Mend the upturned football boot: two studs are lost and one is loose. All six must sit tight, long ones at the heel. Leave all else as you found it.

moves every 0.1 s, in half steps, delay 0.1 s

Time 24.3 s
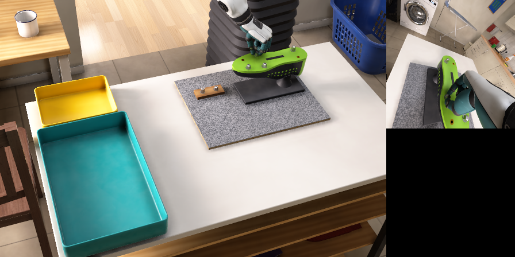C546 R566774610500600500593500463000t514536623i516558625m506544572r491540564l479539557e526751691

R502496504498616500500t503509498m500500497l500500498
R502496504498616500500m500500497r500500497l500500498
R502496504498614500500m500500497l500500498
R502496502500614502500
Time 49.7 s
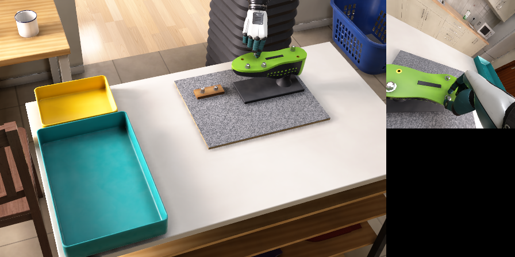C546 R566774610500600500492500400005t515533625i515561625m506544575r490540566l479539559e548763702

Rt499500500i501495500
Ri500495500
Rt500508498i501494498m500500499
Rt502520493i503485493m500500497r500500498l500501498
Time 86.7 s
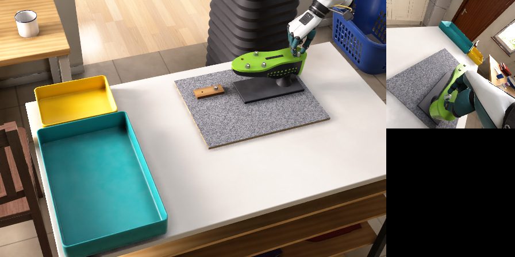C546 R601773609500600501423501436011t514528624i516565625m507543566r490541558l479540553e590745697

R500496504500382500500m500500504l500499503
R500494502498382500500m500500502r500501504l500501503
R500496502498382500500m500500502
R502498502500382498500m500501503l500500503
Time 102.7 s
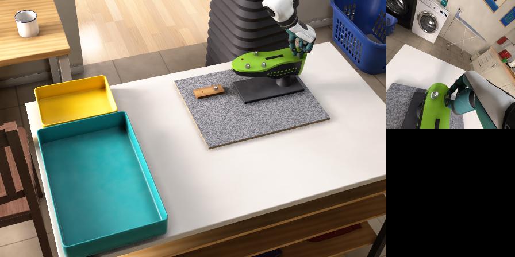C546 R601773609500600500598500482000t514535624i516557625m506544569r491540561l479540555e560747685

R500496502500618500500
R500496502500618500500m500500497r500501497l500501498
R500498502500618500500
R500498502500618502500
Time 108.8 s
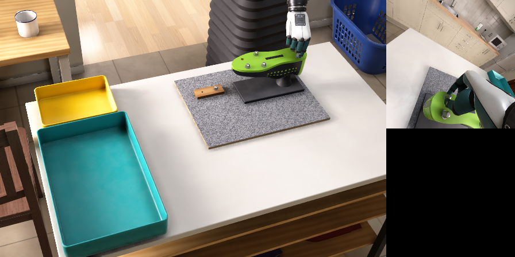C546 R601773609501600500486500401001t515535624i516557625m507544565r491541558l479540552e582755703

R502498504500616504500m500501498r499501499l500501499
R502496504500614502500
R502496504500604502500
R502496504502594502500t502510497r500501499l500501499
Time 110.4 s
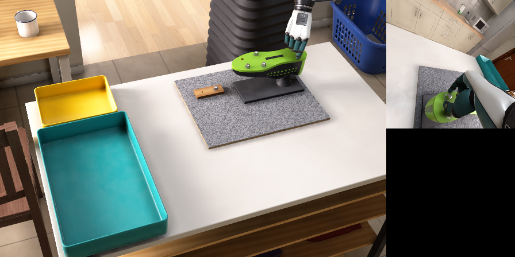C546 R601773610500600500497500400011t515528624i515566625m506543570r490540563l479540557e578757703

R502496502500380500500m500500502l500500502
R502496502500378498500
R502494502500380498500m500500502
R500496504502380498500m500500502l500499501
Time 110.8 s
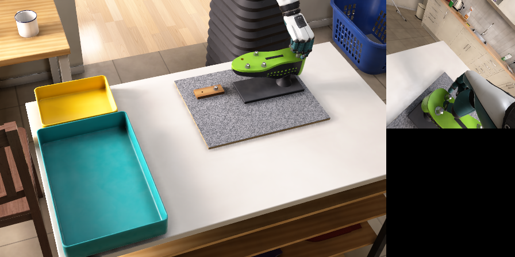C546 R601773609499600499571500430011t515528624i515566625m506543572r490540566l478540559e563755694

R500496504502384498500m500500502
R500494504502390498500
R500494504502400498500t500505500i500496500
R500494504502426500500t500509500
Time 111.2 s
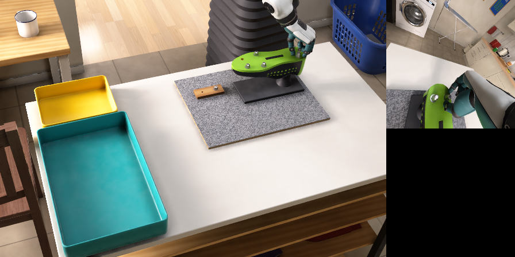C546 R601774609500600499600500501011t515528624i515566625m506543574r490540566l478539560e562741680

R498494504502452500500t500504500i500495500
R501494506500466500500t500498500i500495500
R501494506500472500500i500495500
R500496504500484500500t500502500i500499500
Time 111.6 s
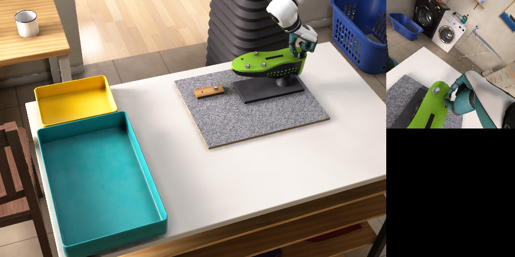C546 R601773609500600500594500535005t515531624i516560626m506543574r490540566l478539560e566731675

R500496502500498500500t501508498i501496498m500500499r500500499l501500499
R500498502500528500500t501513497i501491496m500500497r500500497l501500497
R500498504500554500500t501514496i502489496
R500496504500570500500m500500497r500500497
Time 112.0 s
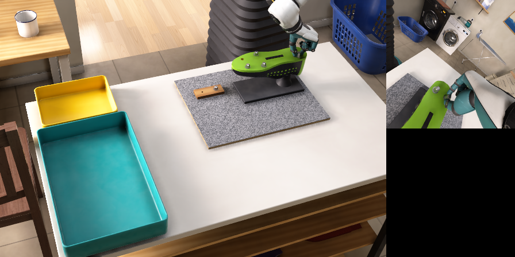C546 R601773609500600500596500528001t515534624i516557624m506543572r490540564l479539558e563736677

R500496504500584502500m500500497r500500497l501501497
R502498504500602502500t503511497m500500497
R502498504500614500500m500500497r500500497
R502496504498620500500m500500497r500500497l500500498
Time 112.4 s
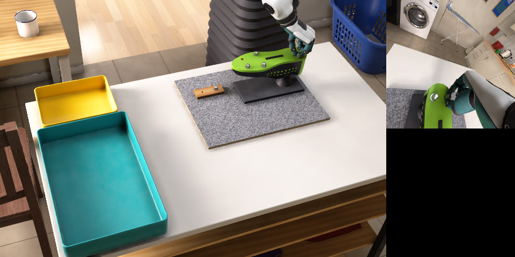C546 R601773609499600500594501467000t514535624i516557625m506544569r490540561l479540555e560752689

R502496504498620500500
R502498504500620500500m500500497r500501497l500500498
R502498504500620502500
R502498504500620502500m500500497l500501499
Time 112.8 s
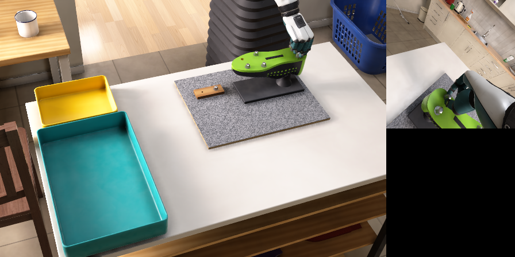C546 R601773609501600501540500408000t514535624i516558625m507544566r490541558l479540553e573758701

R502496504500618504500
R502498504500618504500t504511497m500501498r499501499l500501499
R502498504500618504500
R502496504500620502500
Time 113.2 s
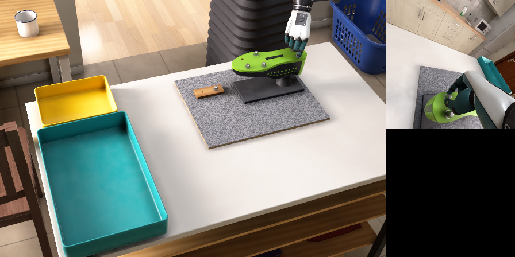C546 R601773609501600500460501408001t514535624i516558625m507544563r490542556l478541551e586752702

R502496504500612502500r500502499l500501500
R502496504500600502500
R502496504502586502500t502508498i501492498r500501500
R500496504502554502500t500502499i500498499r500499500l500499500
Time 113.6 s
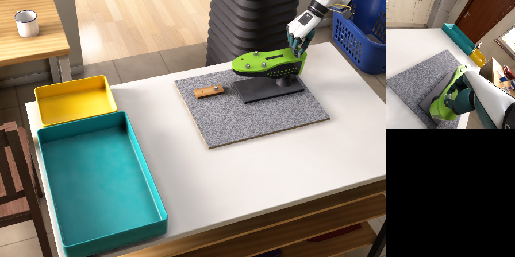C546 R601773609501600499408500460001t515536624i516558625m507545563r490543556l478542551e592736691

R500496504502516502500t500498500i500501500
R500496504502482502500t501496500i500503500r500499500
R500496504500456500500t501494500i500505500m500500501r500499501
R500498504500426500500t501494500i499506500m500500502r500499502l501500502
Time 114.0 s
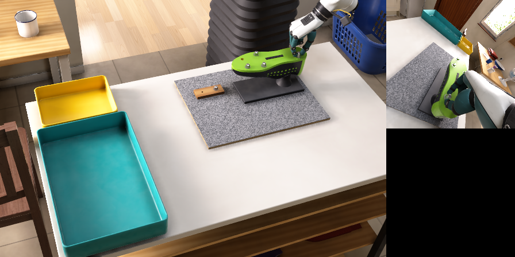C546 R601773609500600500406500466005t514533624i516560625m507545563r490542556l478541551e592738692

R500498504500404500500t500496500m500499507r500499506l501499505
R502498504500390500500m500499505r500499505l501499504
R500496504500388500500m500497505
R500494502498422500500m500498504r500500502l500500502
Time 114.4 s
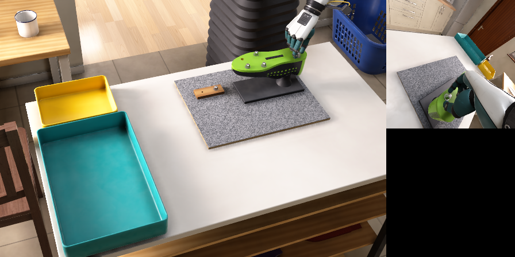C546 R601773609500600501447501415012t515528624i515566625m507544568r490540561l478540555e586752702

R500494502498464500500r500500502
Rr500500502
Rm500501501r500500502l500500502
Rm500501501r500500502
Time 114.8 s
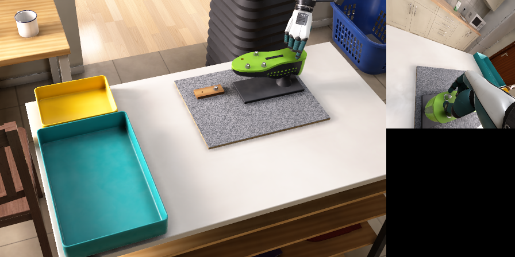C546 R601773609500600500470500405011t515528624i515566625m507542572r490540564l478540557e584754703

R500498502500492500500t500504500i500496500m499502502r500500502l501499502
R500498502500476500500
R498498502500462500500t500504500i500495500r500500501
R498498502500454500500t500503500i500495500
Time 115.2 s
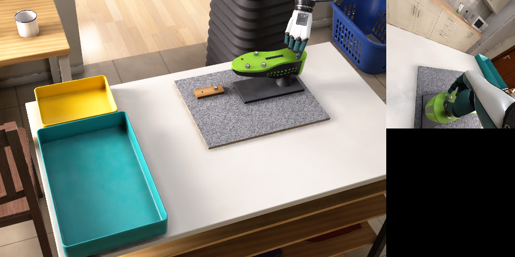C546 R601773609500600500480500402007t515531624i515563625m506543574r490540566l479539559e582756704

R500496502498462500500t500503500i500495500
R502496502500480500500t500503500i501495500
Rt500504500i501495500
R502496504500502500500t500499500i500498499
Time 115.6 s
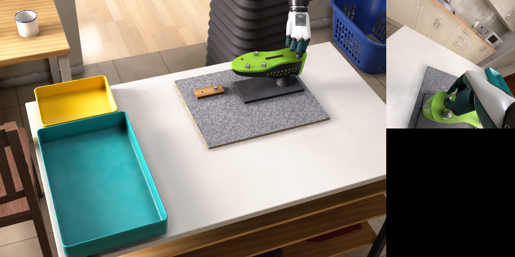C546 R601773609500600500501500400002t515534624i516559626m506544574r490540566l479539559e579757703

R502498504500504500500t501511496i502488495m500500499r500500499l500500499
R502498504500506500500t503523491i504476489m500500497r500500497l500500498
Rt504532485i506468483l501500497
Rm500500497r500500497
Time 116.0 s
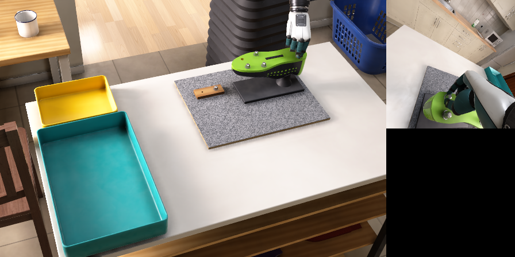C546 R601774609500600500498500400000t515535624i517557625m506544572r490540564l479539558e579757703

Ri505469483m501500497r500500497l501501497
Rm501500497r500500497
Rt506530485m500500497r500500497l500500498
R500496504500502500500m500500497r500500497l500500498
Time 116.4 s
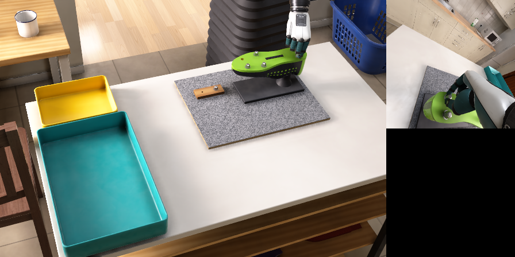C546 R601774609500600500498500400000t514536623i516556625m507544569r490540561l479540555e579757704

R500496504500514500500
R500496504500528500500t506530486m500500497r500501498l500501498
R500496504500538500500
R500496504500540500500
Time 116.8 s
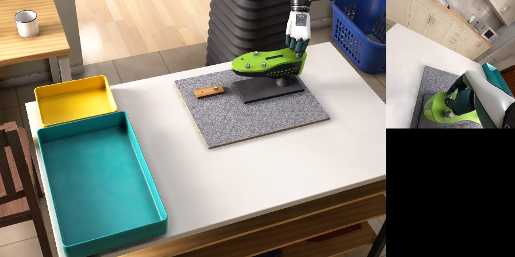C546 R601774609500600500486500401000t514536623i517556625m507544565r491540558l479540553e582755704

R500496504500540500500m500501498r499501499l500501499
R500496504500538500500
R502496504500538502500
R502496504500538502500t507530486r500501499l500501499
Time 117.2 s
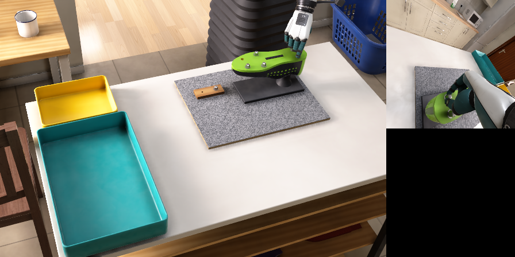C546 R601774609500600500460500408000t514536623i517556625m507545563r490541557l478541552e585753703

R500496504500540500500
R500496504500538500500
R500496504500534500500
R500496504500526500500
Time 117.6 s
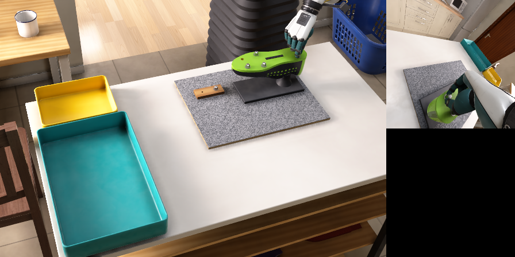C546 R601774609500600500437500422000t513536623i517556625m507545563r490542556l478542551e588749700

R501496506500522500500
R501496506500520500500
R501496506500520500500t510530486i506470484r500501499
R501496506500520500500
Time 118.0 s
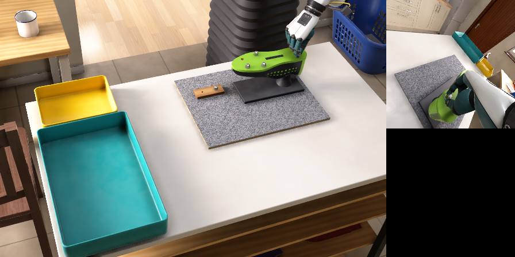C546 R601774609500600500426500433000t512536623i517556625m507545563r490542556l478542551e590746698

R501496506502522500500
R501496506502522500500
R501496506502522500500
R501496506500520502500
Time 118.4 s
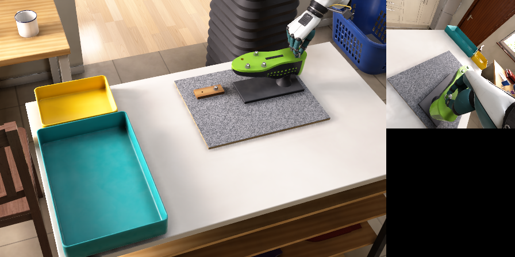C546 R601774609500600500417500445000t512536623i516556625m507545563r490543556l478542551e591743695

R501496506500520500500
R501496506500520500500t512531485
R501496506502518500500
R501496508502514500500
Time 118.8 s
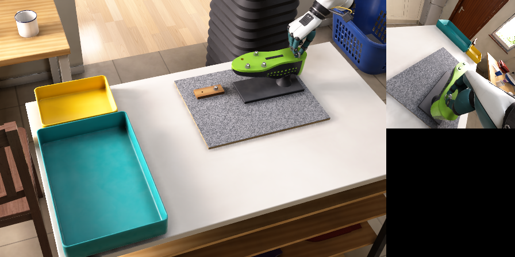C546 R601774609500600499410500457000t512536623i516556625m507545563r490543556l478542551e592739693

R501496508502512500500
R501496508500510500500
R501496508500510500500
R501496508500510500500t514531485
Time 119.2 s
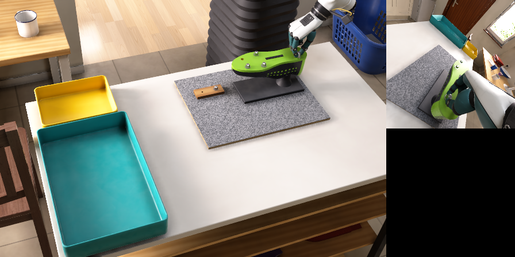C546 R601774609500600499407500464000t512536623i516556625m507545563r490543556l478542551e592737692

R501496506502510500500
R501496506502512500500
R501496506502512500500
R501496508500510500500
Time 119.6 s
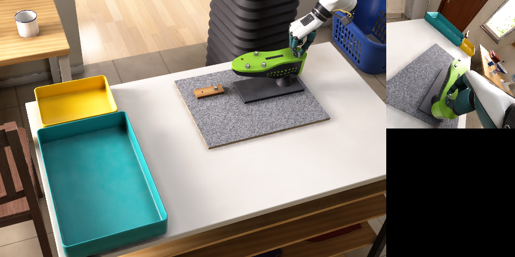C546 R601774609500600500404500471000t512536623i516556625m507545563r490543556l478542551e593734690

R501496508500510500500
R501496508502510500500t515531484i506471485
R501496508502508500500
hold
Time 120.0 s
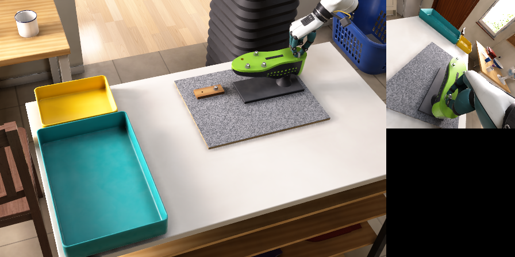C546 R601774609500600500403500477000t511536623i517556625m507545563r490543556l478542551e593732689

Rt517532484
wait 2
Rt510518493i502483493
R503494506t501502500i500498500
R503494506502498500500t500498500i500502500
R501494508t501496500i500504500
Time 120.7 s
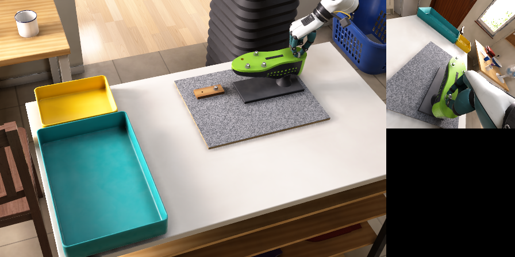C546 R601773609499600500403499477001t510535624i516557626m507545563r490543556l478542551e593732689

R501494508500498498500t502493500i499507499m500500502r500499502l500499501
R500496504500498498500t503493500i499507499m500498504r500498504l500498504
R502498502500498500500t503496501i499506500m500499507r500498507l501497504
R500496500i499503501m500499504l501498505
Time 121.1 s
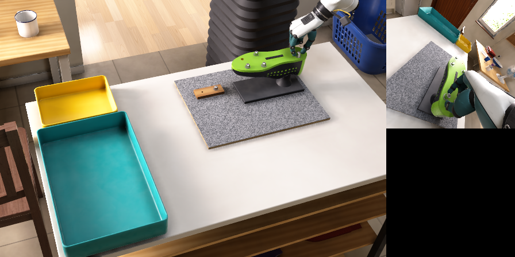C546 R601773610500600500403500476011t513528624i516565625m507544566r490541558l478540553e593733689

Ri499500501m500500502
Rt501500500m500500502r500500502
Rr500500502l500500502
Rr500500502
R500494504m500500502r500500502l500500502
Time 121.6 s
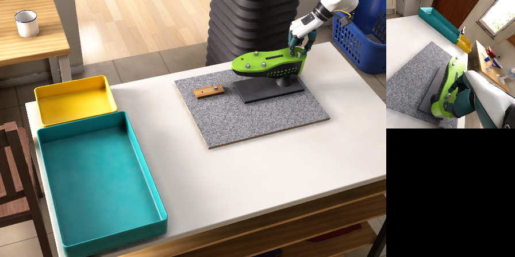C546 R601773610500600500403500476012t515528624i515566626m507543570r490541564l478539558e593733689

R500484504m500500502
R498470502500498500500m500500502
R484456499500492500500m499500502
R464452497500482500500m499500502
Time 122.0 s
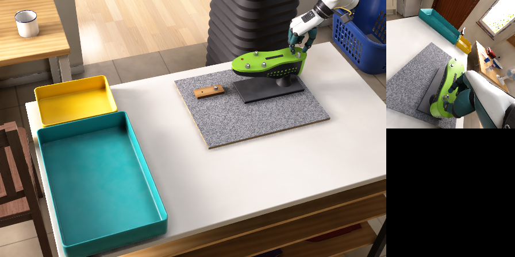C546 R600768609500600500404500474012t515528624i515566626m507543573r490541565l478539559e593733689

R439464495500472500500
R423476493500464500500
R415486491500460500500
R417488491498460500500
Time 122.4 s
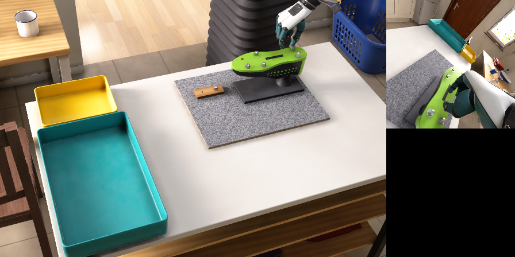C546 R586763608500600501412501452012t515528624i515566626m506543574r490541566l478539559e584743691

R417492491498460500500
R419494491500460500500
R417496491500458502500
R417496491500460500500
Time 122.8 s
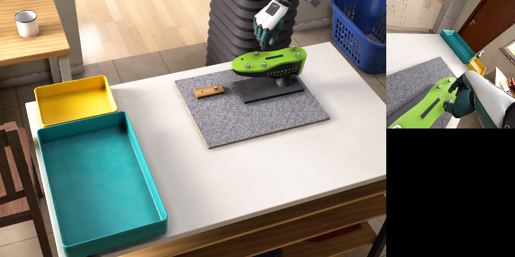C546 R569763605500600500429500430012t515528624i515566626m506543574r490541566l478539559e569752692

R417498491500460500500
R415500489500460500500
R417504491498460500500
R417508491498460500500
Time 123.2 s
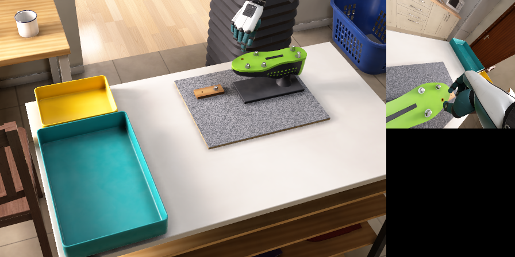C546 R552764603500600500451500413012t515528624i515566626m506543574r490541566l478539559e547756692

R417514491500460500500
R419524491500462500500
R431550494500468500500
R448576496498474498500
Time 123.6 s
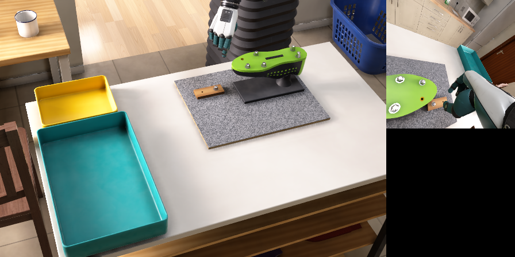C546 R535770601499600500476500403012t515528624i515566626m506543574r490541566l478539559e523754696

R474598500500486498500
R492606501
R506596501
R510576501498500500500
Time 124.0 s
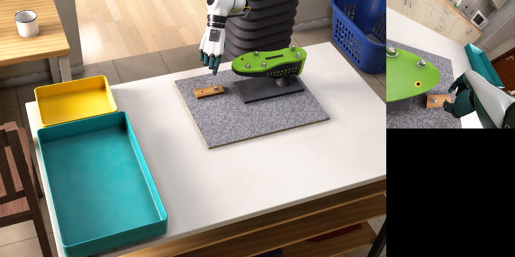C546 R532790601500600501482501402012t515528624i515566626m506543574r490541566l478539559e520757702

R508550501
R504532504
R502516502
R502506502
